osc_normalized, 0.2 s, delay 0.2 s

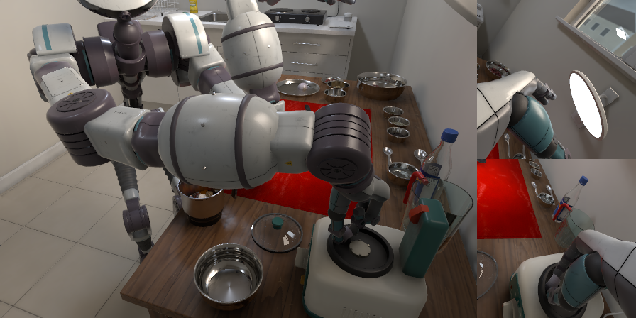R 871 249 150, 2 -10 -99, -6 99 -10, 10, tips 21 37 153, 24 80 156, 8 55 87. L 530 453 513, 85 48 -23, 49 -87 0, 119, tips 21 13 152, 30 -130 154, 6 -130 154. Camera 1158 -114 595, -75 35 -55, 43 90 -2

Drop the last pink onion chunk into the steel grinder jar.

[0.000, -0.001, 0.000, 0.000, 0.000, 0.000, 0.86, 0.010, 0.006, 0.000, 0.000, -0.019, -0.006, 0.000, 0.000, 0.027, 0.000, -0.001, 0.000, 0.000, 0.000, 0.000, -1.00, 0.000, 0.000, 0.000, 0.000, 0.000, 0.000, 0.000, 0.000, 0.000]
